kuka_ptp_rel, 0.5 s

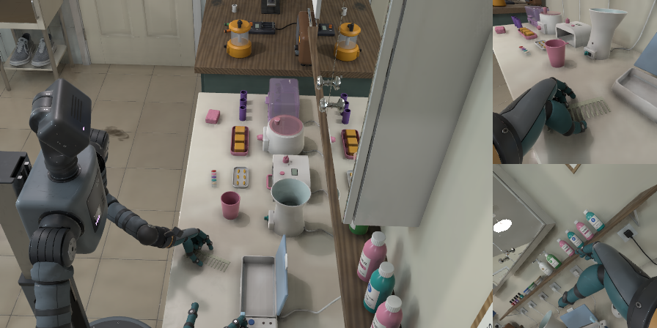R joints 1 43 37 102 113 -52 27, 452 -336 397, 42 91 2, 88 -41 23, 96, tips 15 -12 123, 21 106 124, 4 106 125, -13 107 122, -28 104 102. L joints -13 14 -38 115 -45 -77 123, 376 114 18, 57 -24 -79, -40 -92 0, 37, tips 15 -11 124, 15 -82 125, 6 -43 74, -10 -41 66, -22 -39 59. Torso joints 734. Camera 508 -946 1396, 0 74 -68, 100 2 2

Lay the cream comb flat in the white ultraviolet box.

R: PTP_REL {A1 0.09, A2 0.04, A3 -0.12, A4 -0.08, A5 -0.03, A6 0.04, A7 -0.01}
L: PTP_REL {A1 0.04, A2 -0.25, A3 0.17, A4 -0.96, A5 -0.15, A6 0.70, A7 0.38}
L: GRIP(37.0)
